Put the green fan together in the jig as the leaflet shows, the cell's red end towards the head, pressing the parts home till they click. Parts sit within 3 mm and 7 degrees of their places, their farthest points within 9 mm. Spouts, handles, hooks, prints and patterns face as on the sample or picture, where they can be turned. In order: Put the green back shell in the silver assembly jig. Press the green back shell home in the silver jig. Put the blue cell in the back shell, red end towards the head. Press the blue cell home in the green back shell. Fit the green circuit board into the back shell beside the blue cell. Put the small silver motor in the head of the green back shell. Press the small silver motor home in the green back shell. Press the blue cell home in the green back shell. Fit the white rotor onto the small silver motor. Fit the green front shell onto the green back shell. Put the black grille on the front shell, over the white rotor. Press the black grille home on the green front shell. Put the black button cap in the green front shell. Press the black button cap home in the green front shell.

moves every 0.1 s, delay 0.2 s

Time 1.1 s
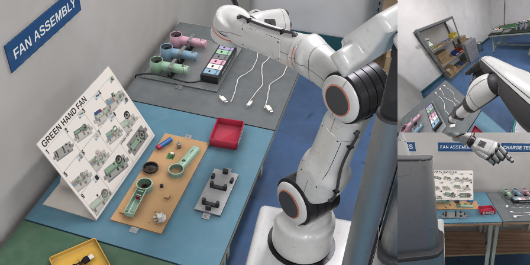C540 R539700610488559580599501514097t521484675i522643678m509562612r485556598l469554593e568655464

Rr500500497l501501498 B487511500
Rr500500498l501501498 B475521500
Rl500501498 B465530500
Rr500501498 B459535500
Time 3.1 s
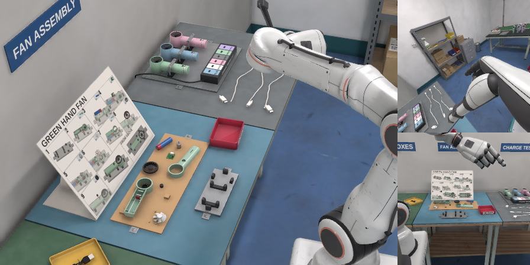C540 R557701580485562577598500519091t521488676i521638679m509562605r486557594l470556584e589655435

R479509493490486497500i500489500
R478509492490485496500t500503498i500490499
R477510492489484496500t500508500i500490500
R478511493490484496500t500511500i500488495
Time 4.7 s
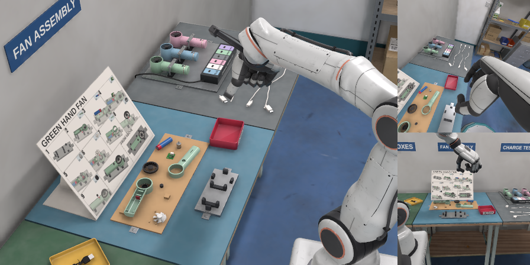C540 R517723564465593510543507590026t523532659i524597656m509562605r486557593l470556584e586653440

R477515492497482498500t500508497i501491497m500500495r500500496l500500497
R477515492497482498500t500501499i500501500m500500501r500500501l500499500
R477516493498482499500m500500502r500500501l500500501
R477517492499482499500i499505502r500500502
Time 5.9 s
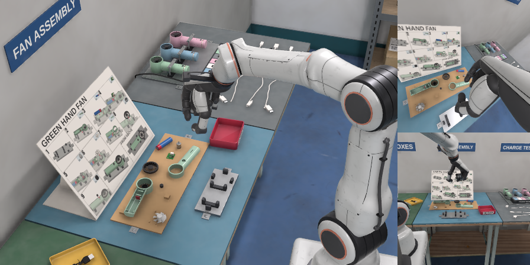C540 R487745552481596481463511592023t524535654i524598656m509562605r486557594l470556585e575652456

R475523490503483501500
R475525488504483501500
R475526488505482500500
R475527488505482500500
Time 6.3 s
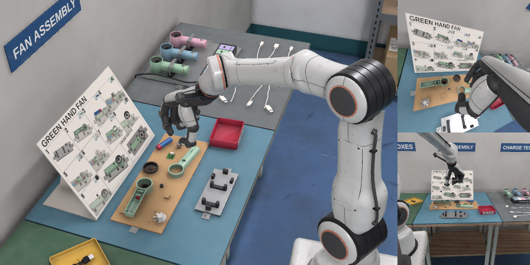C540 R476755548487597481440508579023t524535654i524598656m509562605r486557594l470556585e570653462

R474528488505483501500
R474530488506484501500
R474532487507484500500
R473534486507483499500
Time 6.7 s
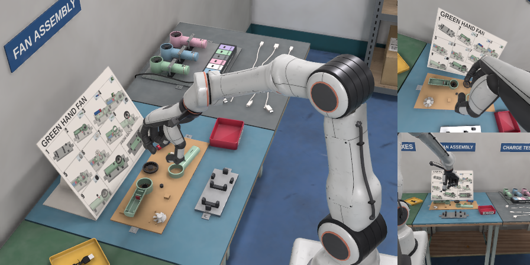C540 R465767543493599486420503561023t524535654i524598656m509562605r486557594l470556585e562655469

R473535486507484499500
R475534488506486499500
R479531489505488499500
R485523492503492500500
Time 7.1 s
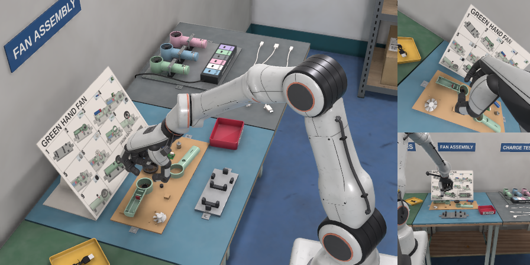C540 R453782538499600496408500539023t524535654i524598656m509562605r486557594l470556585e552659476

R491515495502496500500
R495506498
hold
hold
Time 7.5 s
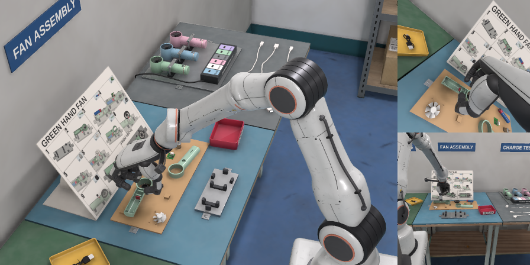C540 R447791536501600500404501529023t524535654i524598656m509562605r486557594l470556585e543663480

R501499499
hold
hold
hold
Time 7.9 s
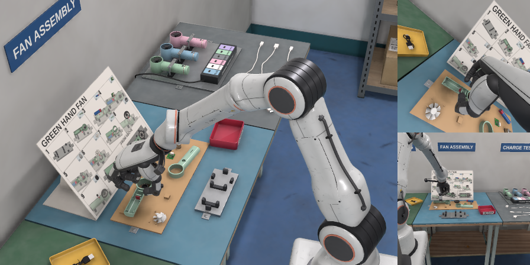C540 R447792536500600500405500530023t524535654i524598656m509562605r486557594l470556585e543664480

hold
hold
R502498500
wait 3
R500499499
hold
hold
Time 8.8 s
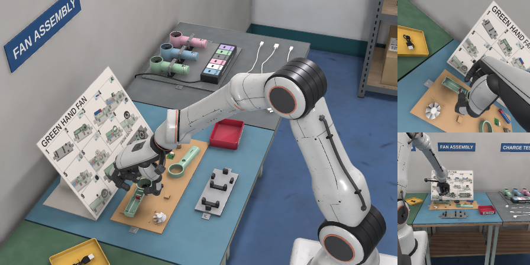C540 R447791536500600500405500530023t524535654i524598656m509562605r486557594l470556585e543663480

hold
R501505501500499500500
R501510502
R500513501
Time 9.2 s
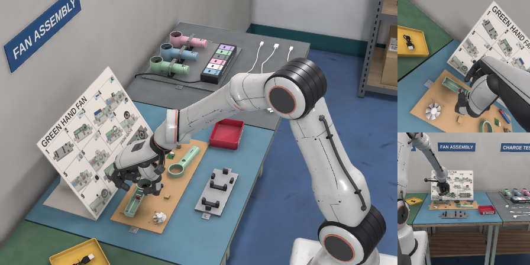C540 R447791536500600500404500530023t524535654i524598656m509562605r486557594l470556585e543663480

R500512500
R500510500
R501506500
R501503500
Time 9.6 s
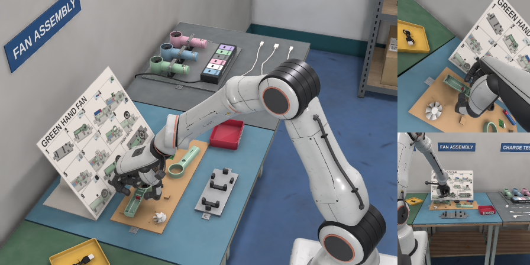C540 R447797536500600500404500529023t524535654i524598656m509562605r486557594l470556585e541666483

R501500499
hold
Rt500506500i500497500
Rt501508500i501495500
hold
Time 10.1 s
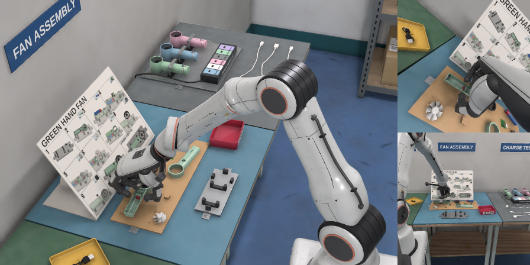C540 R447799536500600500404500529023t524535654i524598656m509562605r486557594l470556585e540666483

Rt501502500i501495500
Ri500495500
Ri500495500
Rt500498499i500499499
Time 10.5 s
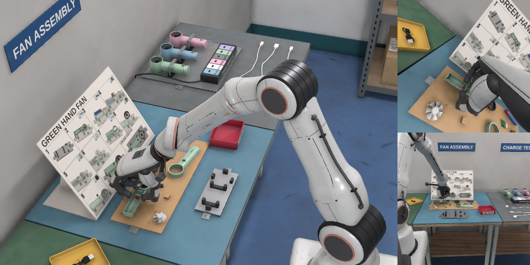C540 R446799536500600500404500529014t525543655i525593657m509562605r486557594l470556585e540666483

Rt500502498i501497498m500500497r500501497l501500497
Rt500507497i501494497m500499495r500500496
Ri501493497r500500496l501501496
Rt501508498i501492497m500500495r500500496l501501496
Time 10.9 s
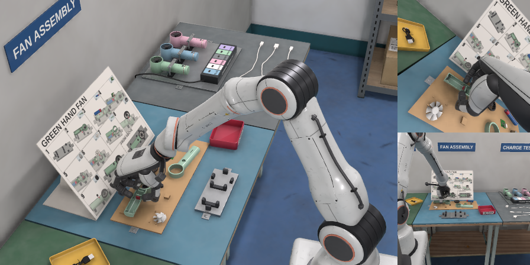C540 R446799536500600500404500529014t525541654i525590656m509562605r486557593l470556584e540666483

Rm500500495r500500496
Rt501508498i501492498r500501496l501501497
Rm500500496r500501496l500501497
Rt501509497m500500496r500501496l500501497
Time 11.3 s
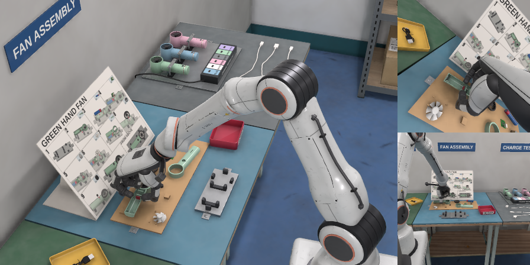C540 R446799536500600500404500529011t524542654i525588655m509562598r486557587l470557579e540666483

R501499500m500500496r500501496l500501497
R501494500m500501496r499501496l500501497
R502488500
R506482500m500502498r499502498l500501498
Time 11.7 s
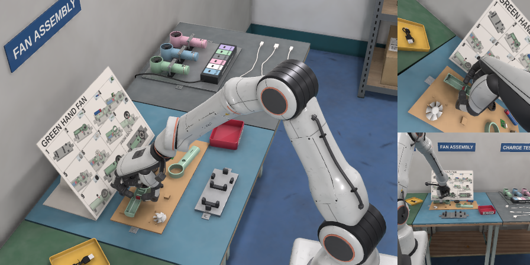C540 R447798536500600500404500529011t525542654i525588656m509561593r486558583l470558575e540666483

R513480501
R525484503
R537492504500501500500
R546497505500502500500
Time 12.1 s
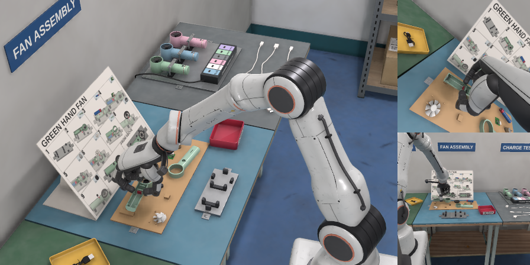C540 R449792537500600500404500529012t525542654i525588656m509563590r486560580l469560572e544663481

R549499506
R551500506499502499500
R552501506499502499500
R550501505499502499500
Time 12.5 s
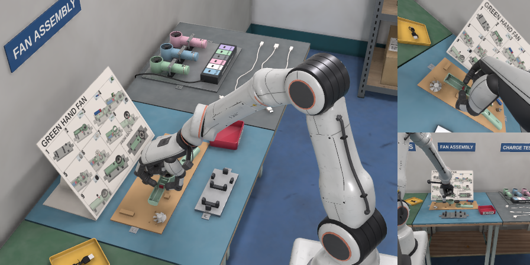C540 R467790539499600501405499531012t525542654i525588656m509564589r485560580l469560572e554659477

R548501505
R543501504
R537501504500501498500
R531502503
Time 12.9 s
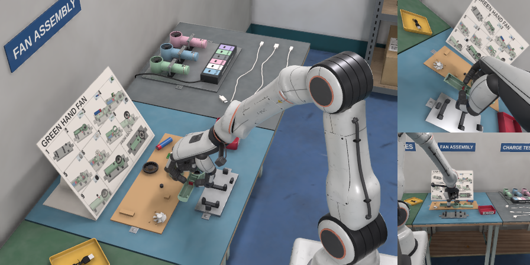C540 R488790542499600500406499534012t525542654i525588656m509564589r485560580l469560572e564655473

R525503502
R517504502
R509506501
R504505500
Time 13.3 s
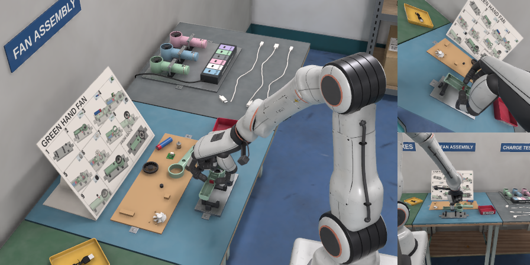C540 R502790543500600500406499535012t525542654i525588656m509564589r485560580l469560572e568654471

R502502500
hold
hold
hold
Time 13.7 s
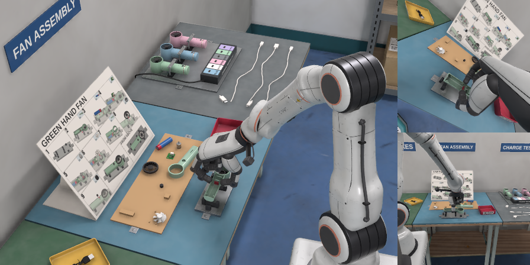C540 R504792544500600500406500534012t525543654i525588656m509564589r485560580l469560572e568655472

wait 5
R499500499
hold
R500500500
hold
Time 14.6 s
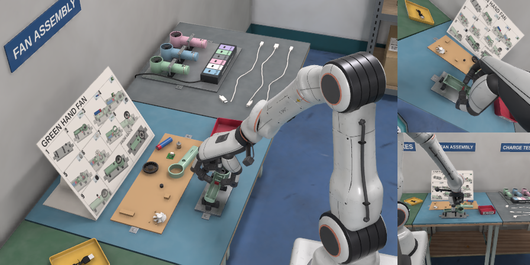C540 R504792544501600500406500534012t525543655i525588656m509564589r485560580l469560572e568655472

R500499500499500500500
R500499500497500497500
R499500500494500494500
R499500501493501493500
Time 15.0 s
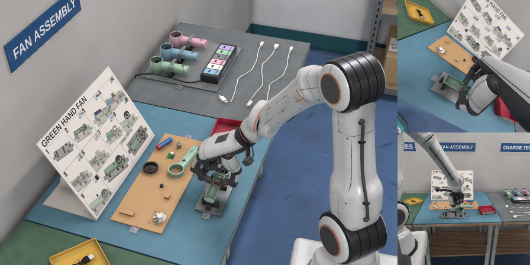C540 R504792544501600500406501534012t525543655i525588656m509564589r485560580l469560572e568655473

R499499501493501492500
R500499501
hold
hold
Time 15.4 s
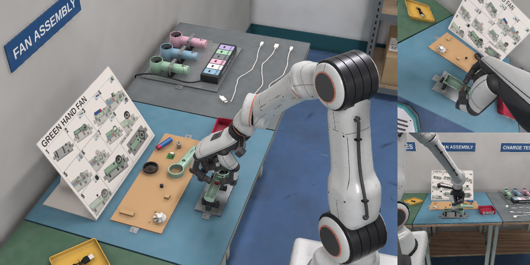C540 R504792544511599490407513535012t525543655i525588656m509564589r485560580l469560572e565656476

hold
hold
R500501499500501499500
R500503498
R500504498
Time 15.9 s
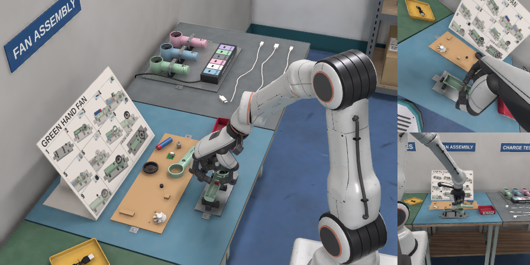C540 R504792544512599489407515534012t525543655i525588656m509564589r485560580l469560572e565656476

R500505499
R500506500
R500506500
R501505500
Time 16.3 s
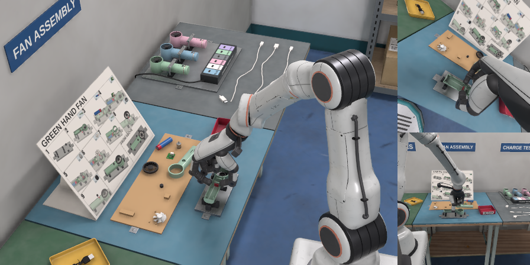C540 R504794543513599489408516535012t525543655i525588656m509564589r485560580l469560572e564656477

R501503500
R501501500
R500500500
hold
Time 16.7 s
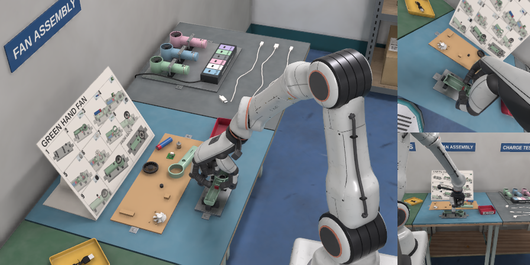C540 R504797544513599489408516535012t525543655i525588656m509564589r485560580l469560572e563657479

hold
Rt501507497i501495499
Rt500502499i500498500
Rt500499500i500501500
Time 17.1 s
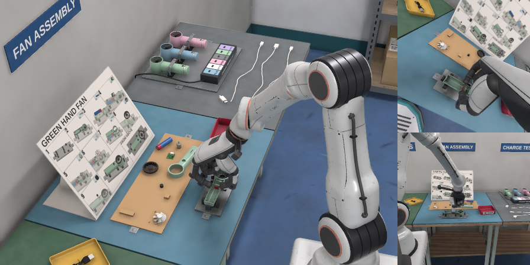C540 R504797544513599489408516535012t525543655i525588656m509564589r485560580l469560572e563657479

Rt500498500
Rt500498500i500502500
Rt500497500i500503500
Rt500496500i499505500m500499502r500499502l500499502
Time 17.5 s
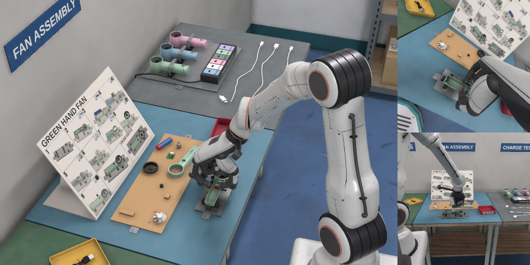C540 R504797544513599489408516535014t524541655i525589656m509564589r485560580l469560572e563657479

Rt500498500i499505500m500499508r501496504l500500504
Rm500499508r500498508l500498505
Rm500500509l501497508
Rm500500508r500500505
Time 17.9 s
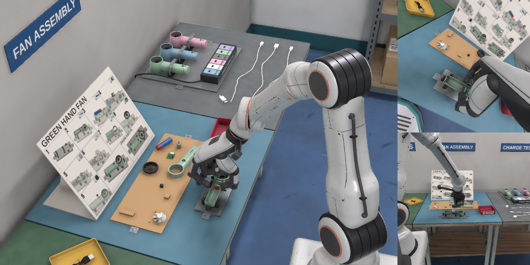C540 R504797544513599489408516535019t524538655i524594656m509562595r486557583l468559575e563657479

R500496499m500499507r500500503l501500504
R500493499r500500503l501500502
R500492500m500500502r500500503l501500502
R501493500t500503500i500497500r500500504l501499502
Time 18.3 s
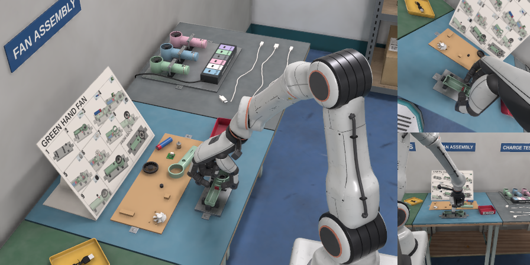C540 R504796544513599489408516535019t524538655i524595656m509562604r486557590l469557582e564657478

R502495501502500503500t500509500i501492500
R503498503504499505500t500502500i500499500
R503500504505499505500t500504498i501496498m500500498r500500499l500500499
R503500504505500505500t500498500i500498500m500501500r500500501l500500501
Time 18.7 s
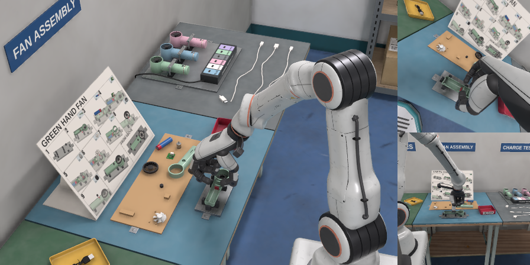C540 R505794544510599491407512535011t524543655i525590657m509562605r486557594l470556584e565656476

R504500504505500506500t500504500i500496500m500500501r500500501
R504501504504500505500t500502501i500496501m500500501r500500501l500500501
R502503503503500503500t500504500i501495500
R501505500t500503500
